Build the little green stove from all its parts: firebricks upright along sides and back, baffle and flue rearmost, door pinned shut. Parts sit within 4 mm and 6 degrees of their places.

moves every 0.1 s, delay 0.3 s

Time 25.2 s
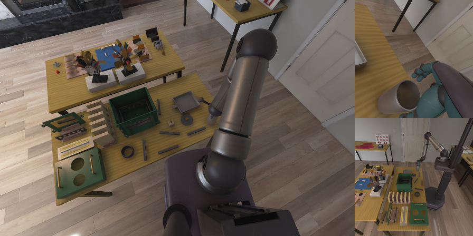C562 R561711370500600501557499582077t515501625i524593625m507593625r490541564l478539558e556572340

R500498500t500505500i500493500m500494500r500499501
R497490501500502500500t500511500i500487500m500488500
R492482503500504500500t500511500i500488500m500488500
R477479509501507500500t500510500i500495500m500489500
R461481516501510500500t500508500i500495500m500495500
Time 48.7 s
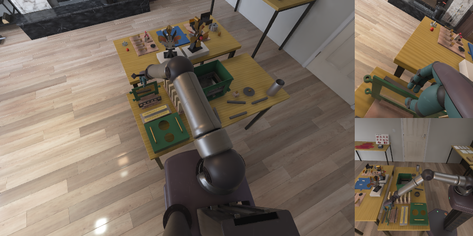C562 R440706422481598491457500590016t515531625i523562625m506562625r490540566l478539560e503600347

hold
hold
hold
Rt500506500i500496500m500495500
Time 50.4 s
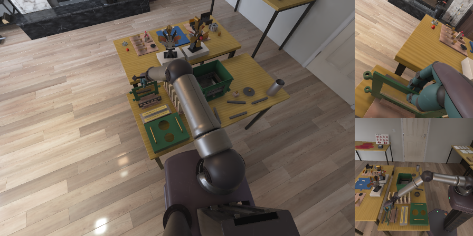C562 R440710423481598491457500590000t515540625i524555625m506556625r490540563l479539556e503603347

R501481499
R501474500r500501497l500501498
R501467500
R503460499500501500500
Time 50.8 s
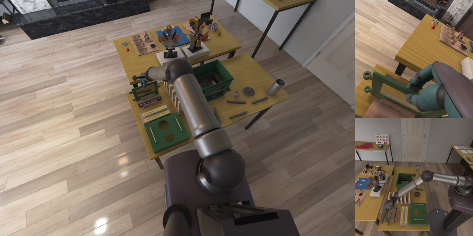C562 R441710422481598491457500590001t515540625i524555625m508555625r490540559l479540554e503603347

R507453495500502500500r499501499l500501499
R513444487500503500500
R521441478500504500500
R531442468500504500500t503521491r500501499
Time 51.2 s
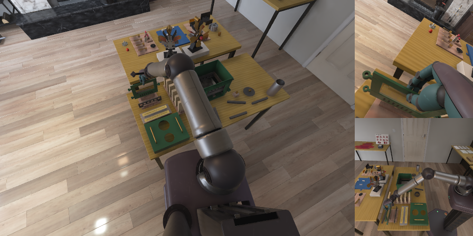C562 R441699422481598491458500591001t515540625i524555625m508555626r490541557l478541552e503593345

R540449461499505500500
R548457457499505500500
R552465455499505500500
R556472454500505500500
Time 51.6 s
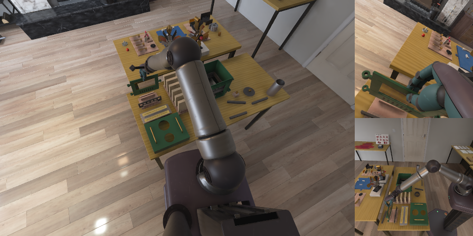C562 R447684416481598492461500592001t515540625i524555625m508555626r490542556l478542552e506578340

R560479455500505500500
R563483457500505500500
R566488460499505499500
R567491463499505499500
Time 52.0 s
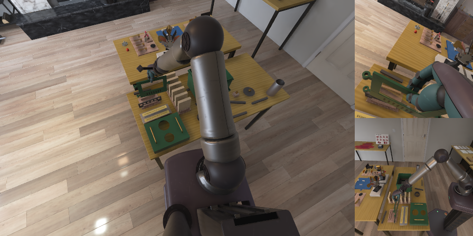C562 R465673401480598494467500595001t516540625i524555625m508555626r490542556l478542551e520557330

R569494467499505500500
R571497470500505500500
R573499474500505500500
R574502479500505500500
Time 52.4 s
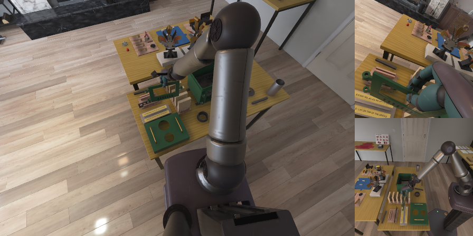C562 R483671391480598494472500596000t516540625i524555625m508555626r490542556l478542551e531550326

R574504484500505500500
R574506488500505500500
R574508492500505500500
R575510496500505500500
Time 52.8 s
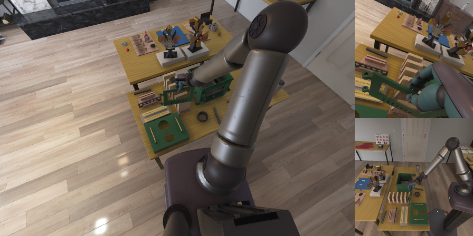C562 R505672384480598496478500597000t516540625i524555625m508555626r490542556l478542551e550548321

R575512501500505500500
R575513505500506501500
R573515508500506500500
R572516511500506500500t504521492m498489494r500501500l500500499
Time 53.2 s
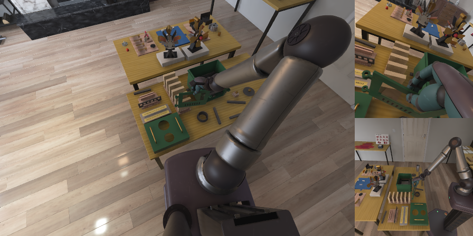C562 R531676382480598497484500599000t516540625i524555625m508555626r490542556l478542551e574553315

R571519514500505500500
R569521517500505500500
R565525518500506500500
R558527518501506500500
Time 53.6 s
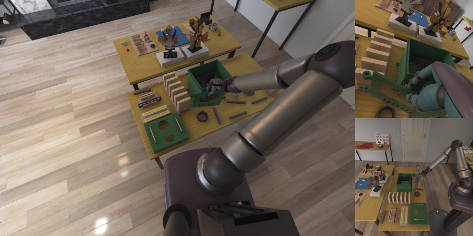C562 R550681385479598498489500599001t516540625i524555625m508555626r490542556l478542551e587560310

R543527518501505500500
R524522520501504500500
R507515523
R495508525
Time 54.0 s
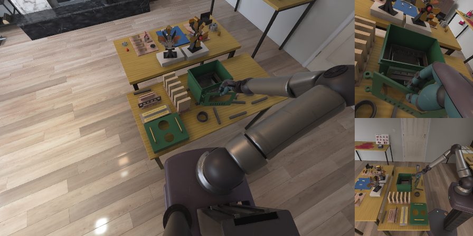C562 R571691392479598499496500600001t516540625i524555625m507555625r490543556l478542551e601576307

R491502521
R493499514
hold
R498496501
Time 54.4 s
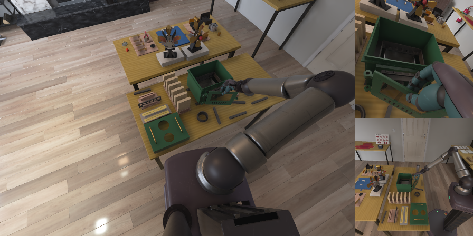C562 R573696399479598500497500600001t516540625i524555625m507555625r490543556l478542551e601581313

hold
hold
hold
hold
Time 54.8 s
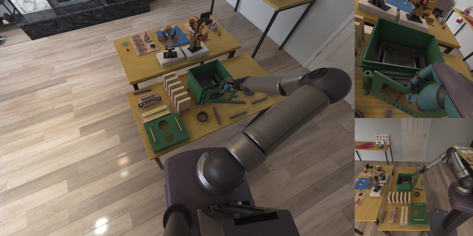C562 R572696401479598500498500600001t516540625i524555625m507555625r490543556l478542551e600581315

hold
R498496499
hold
hold
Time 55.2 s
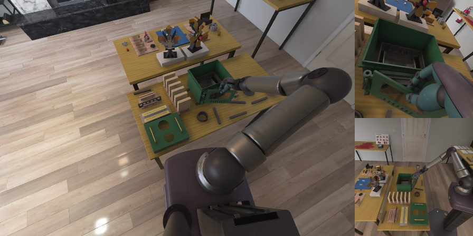C562 R572696401479598500498500600001t516540625i524555625m507555625r490543556l478542551e600581315

hold
R500497498
hold
hold
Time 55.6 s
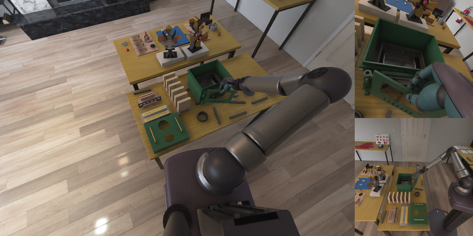C562 R571696401479598500498500600001t516540625i524555625m507555625r490543556l478542551e599581315

R499498499500499499500
R499499500
R499500500501498498500
R499501500501498498500
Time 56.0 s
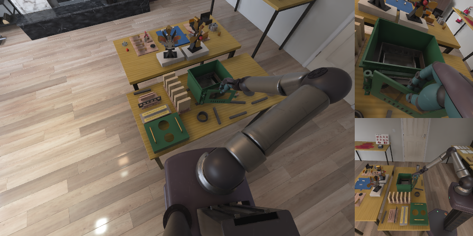C562 R572696401479598500498500600001t516540625i524555625m507555625r490543556l478542551e599581315

hold
hold
hold
hold
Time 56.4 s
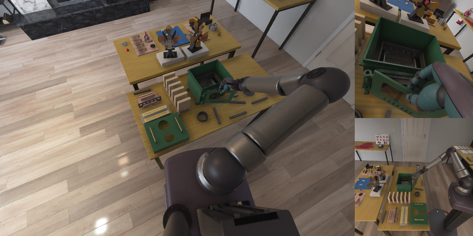C562 R571697401481598500496499600001t516540625i524555625m507555625r490543556l478542551e599582315

R499497499
R499497499501500499500
R499498499
R499499499
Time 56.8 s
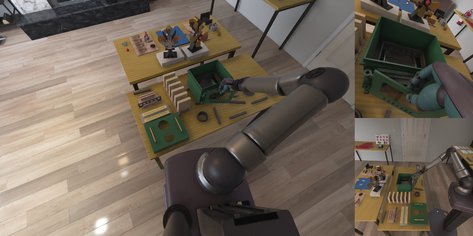C562 R571697401481598500495499600001t516540625i524555625m507555625r490543556l478542551e599582316

R499500499
R499501499
R499500499500500500500
hold
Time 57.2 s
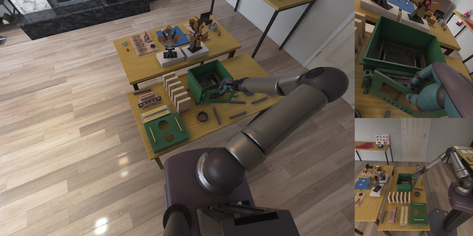C562 R571698402482598501495498600001t516540625i524555625m507555625r490543556l478542551e599582316

hold
hold
R500497499
R500498499
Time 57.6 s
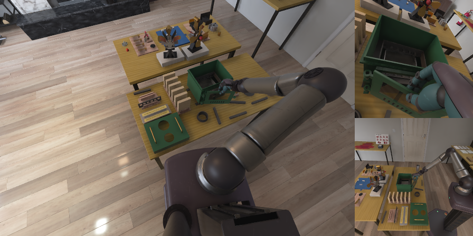C562 R571699402482598501495499600001t516540625i524555625m507555625r490543556l478542551e599583316

R500499499
R500500499
R500502499
R499504499
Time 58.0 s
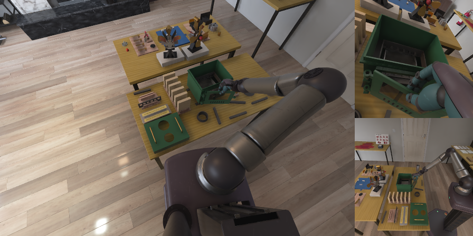C562 R571699402482598501495499600001t516540625i524555625m507555625r490543556l478542551e599583316

R499505499
R499505499
R499502499500500499500
hold
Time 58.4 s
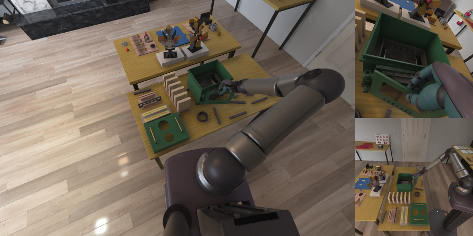C562 R571701402482598501495499600001t516540625i524555625m507555625r490543556l478542551e599584317

hold
hold
R500497499
hold
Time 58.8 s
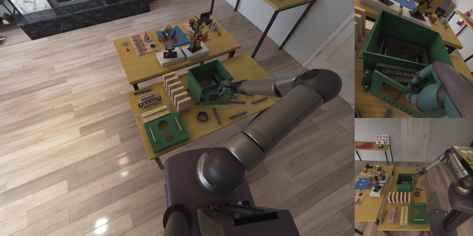C562 R571703402482598500495499600001t516540625i524555625m507555625r490543556l478542551e599586318

R500499499t502516494i498493497m498492496
Rt501506498i499497499m499497499
Rt500499500i500501500m500501500
R499497498t500497500i500503500m501503500
R499496498t500496500i500505500m501505500
R499492498t500492499i500508500m500508500r500499502l500499503
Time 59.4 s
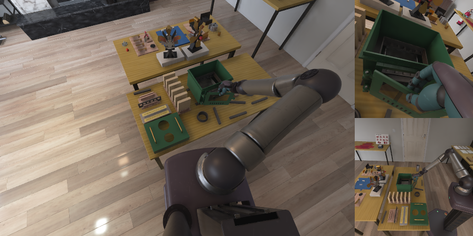C562 R571703402482598500495499600001t516539625i524556625m506555626r490543556l478542551e599586318

R499488498t500494500i500504500m499504500r500498506
R501484494504501498500r500499504l501498506
R503485487510503496500t499500500l501499503
R505491479518506492500r500500502
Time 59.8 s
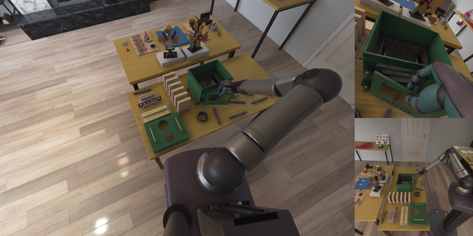C562 R571702402482598501495499600012t516534625i524561625m507561626r490543557l478541551e599585318

R507497472524508490500l500500502e514501481
R507503468528509488500r500500502e519515482
R508507468528509488500r500500502e524529483
R505514475521507491500r500500502l500500502e520536491
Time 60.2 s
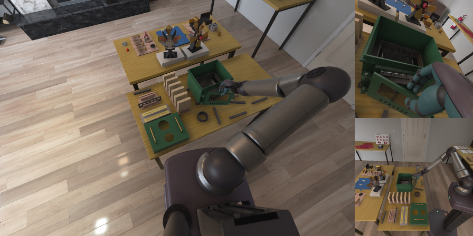C562 R572698400486599509497491600016t515531625i524563625m506562626r490541561l478540556e599581315

R503521484513505494500r500500502e515538498
R500527492l501500501
R500530496r500499501l501500501
R500531498501500499500r500499501
